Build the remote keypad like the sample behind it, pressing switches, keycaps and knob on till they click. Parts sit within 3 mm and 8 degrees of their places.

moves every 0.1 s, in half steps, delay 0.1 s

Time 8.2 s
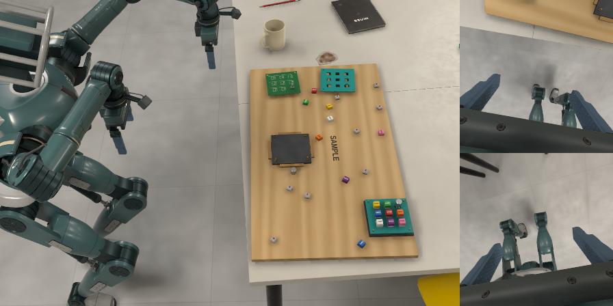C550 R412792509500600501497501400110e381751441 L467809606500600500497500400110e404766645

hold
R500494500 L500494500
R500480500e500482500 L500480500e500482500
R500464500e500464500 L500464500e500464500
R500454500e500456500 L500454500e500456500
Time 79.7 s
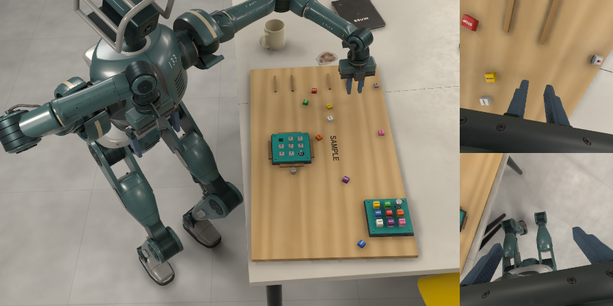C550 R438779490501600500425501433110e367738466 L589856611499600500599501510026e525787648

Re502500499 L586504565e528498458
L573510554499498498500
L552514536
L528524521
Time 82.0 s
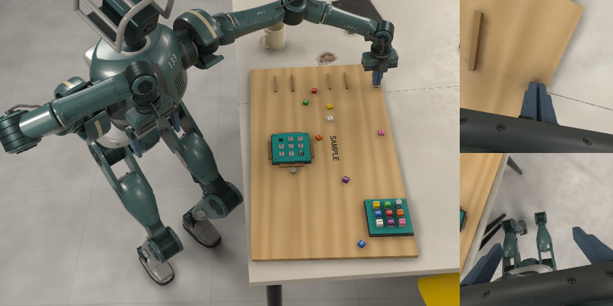C550 R438779490501600500425501433110e367739466 L603864622500600500599500511002e532790636

L479458485
L455470471500502500500
L429484452500504500500
L408492437
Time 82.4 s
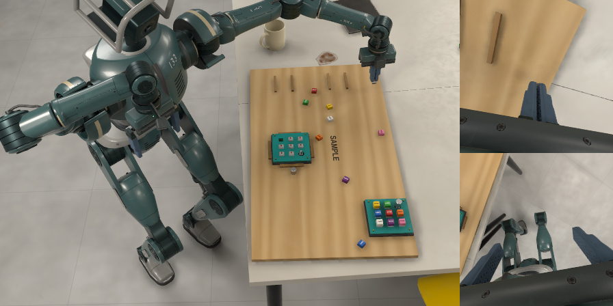C550 R438779490501600500425501433110e367739466 L594856615501600500599499510002e526787646

L399498430501504502500
L393500426
L393502426499504503500
L393502426499506503500
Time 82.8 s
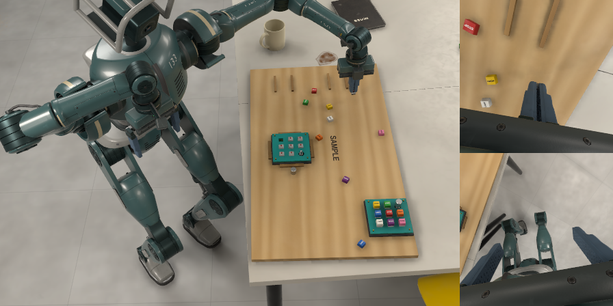C550 R438779490501600500425501433110e367738466 L575855602500600501600499508002e521787653

L393500426498506501500
L393500426500504500500
L393502426501504502500
L392502424499506503500
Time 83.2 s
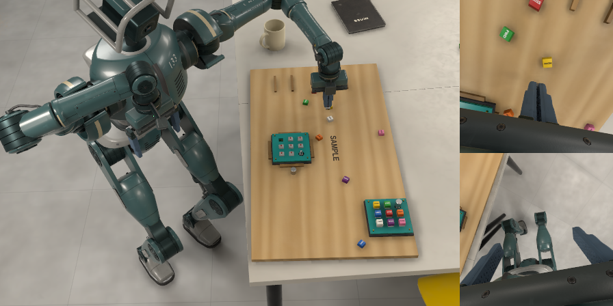C550 R438779490501600500425501433110e367738466 L552855585501600500600499504002e522787652

L393502426499506503500
Re500500500 L396502429501504502500e536498448
L404502432500504500500
L416504440
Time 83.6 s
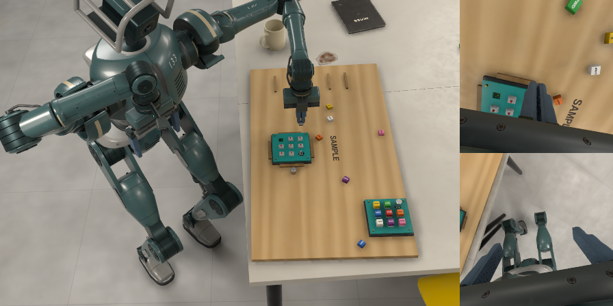C550 R438779490501600500425501433110e367738466 L529856569500600500600500500002e529787641

L437516459
L463520474
L484514487
hold
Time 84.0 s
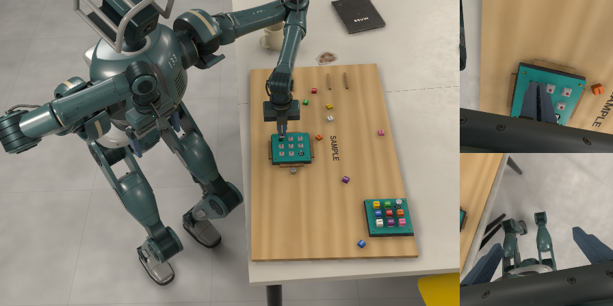C550 R438779490501600500425501433110e367738466 L517859561500600500600500500002e533788633

hold
hold
L501502502
L501506502501502502500
L501510502
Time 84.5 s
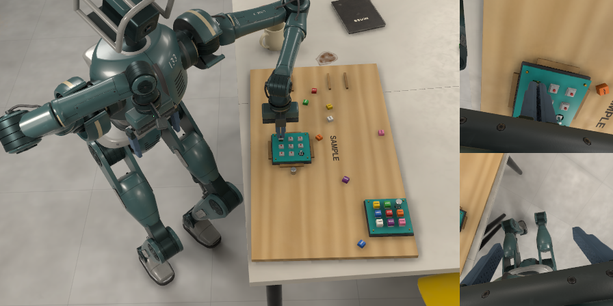C550 R438779490501600500425501433110e367738466 L517859561499600500600501499002e533788633

L500512500
L500516500
L500520500
L500524500
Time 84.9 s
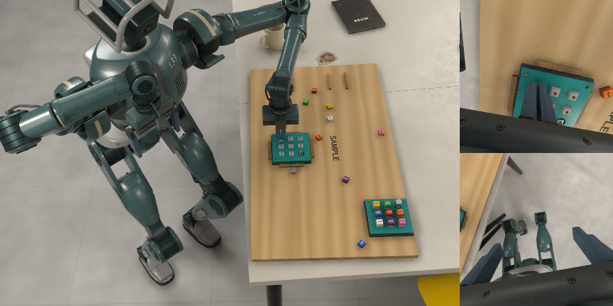C550 R437779490501600500425501433110e367738466 L517861561499600500600501499002e533789632

L500532500
L500534500
hold
hold
hold
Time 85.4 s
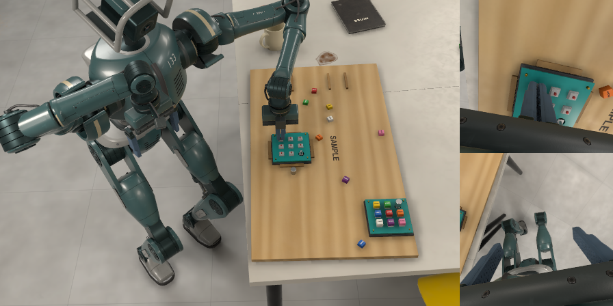C550 R437779490501600500425501433110e367738466 L517862561500600500600500499002e534789632

L500518500
L500504500501500502510
L500502500501500502508
L500502500
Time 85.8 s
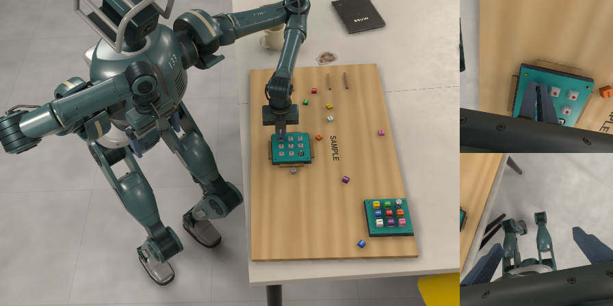C550 R438779490501600500425501433110e367739466 L517861561499600500600501499010e534789632

hold
L500500500
L501490502
L505480502500502500517
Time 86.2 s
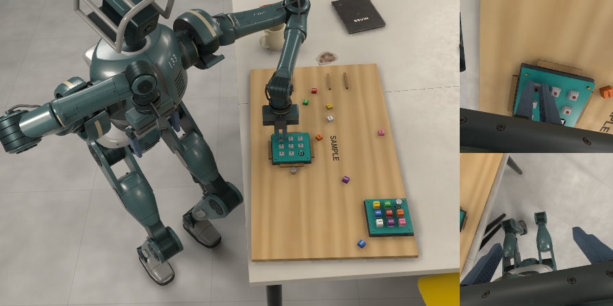C550 R438779490501600500425501433110e367739466 L517861561499600500600501499010e533789633

L529476501499520498500
L553478501500544500500
L577486502500570500500
L590496503500588500500
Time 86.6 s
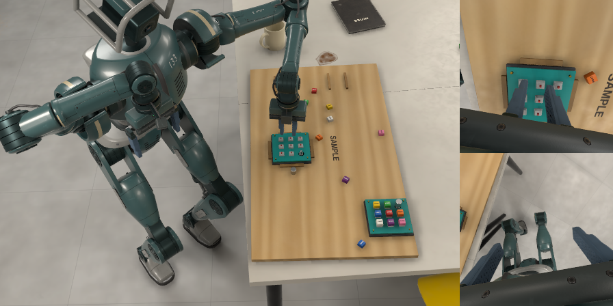C550 R438779490501600500425501433110e367738466 L528856562499600500595501468027e532787636

L596504505500592500500e502492504
L589510506500584500500
L566520502499560498500
L538528501499532498500
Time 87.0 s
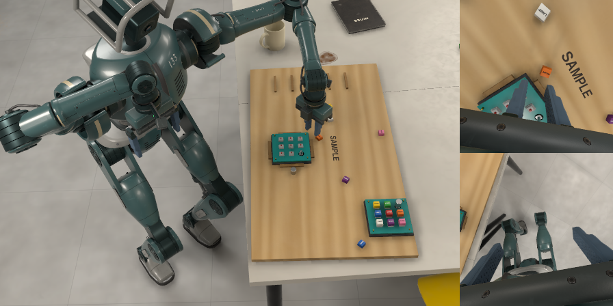C550 R438779490501600500425501433110e367738466 L546859563499600500562501421027e532787635

L518520501
L504506500500504500500
hold
hold
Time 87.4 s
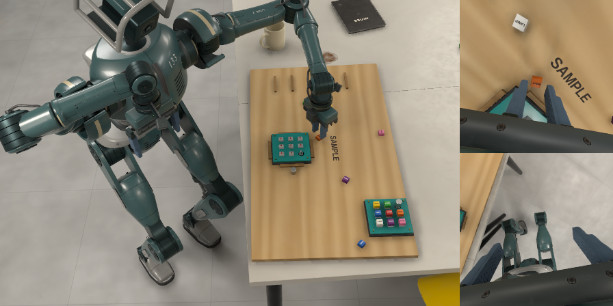C550 R438779490501600500425501433110e367738466 L548861563500600500557500418027e533787634

hold
hold
L500514500500498500497
L500528500
L500528500
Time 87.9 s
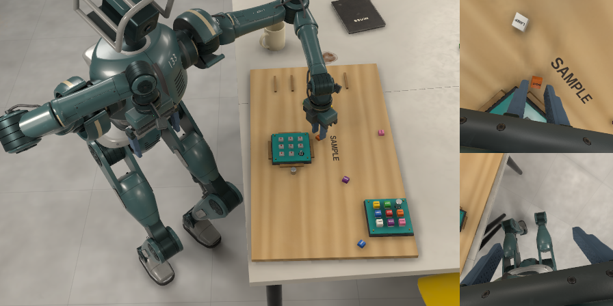C550 R438779490501600500425501433110e367738466 L548864563500600500557500418024e533788634

L500520500
L500510500
L500504500
hold
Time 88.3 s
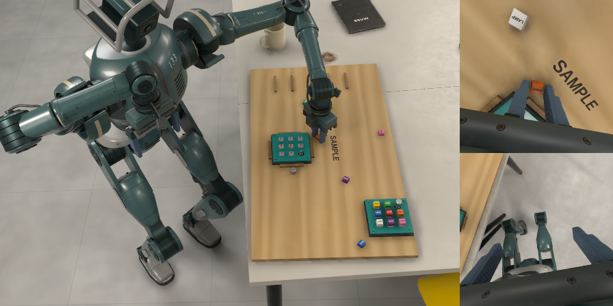C550 R438779490501600500425501433110e367738466 L548867563500600500558500418024e533789633

L500500500499500498475
hold
L500500500500500500500
hold
hold
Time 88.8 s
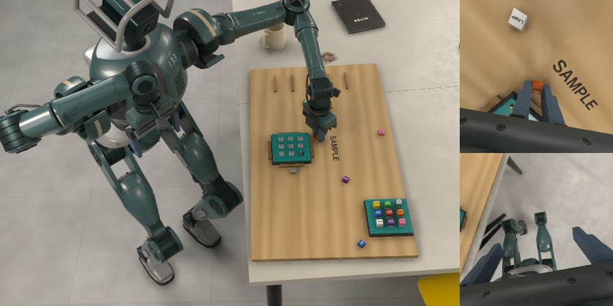C550 R438779490501600500425501433110e367738466 L548867563500600500558500418016e533789633

hold
L500480500
L497460499500494500500
L491456493500464500500
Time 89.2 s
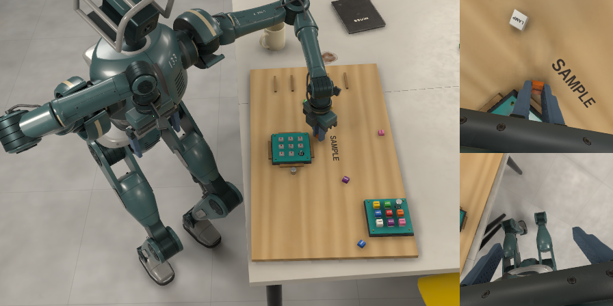C550 R438779490501600500425501433110e367738466 L548862563500600500559500419016e533788634

L480466484500432500500
L474478480500414500500
L474486479500410500500e509494485
L474494480500410500500e507494482
